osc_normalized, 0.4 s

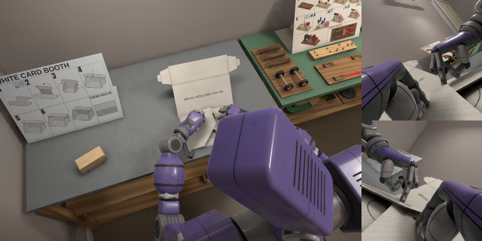R 532 -114 24, 51 41 -76, 59 48 65, 0, tips 21 44 80, 17 49 125, 6 44 74, -10 40 66. L 548 -37 34, 33 -57 -75, -37 65 -66, 0, tips 21 -44 80, 19 -44 123, 6 -43 75, -10 -40 66. Base. Camera 97 249 960, 46 -18 -87, -40 -92 -1

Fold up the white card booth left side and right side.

[0.000, 0.000, 0.000, 0.000, 0.000, 0.000, 1.00, 0.000, 0.000, 0.000, -0.003, -0.011, -0.006, 0.000, 0.000, 0.000, 0.000, 0.000, 0.000, 0.000, 0.000, 0.000, 0.000, 0.000, 0.000, 1.00, 0.000, 0.000, 0.000, 0.001, 0.007, 0.000, 0.000, 0.000, 0.000, 0.000, 0.000, 0.000, 0.000, 0.000, 0.000]
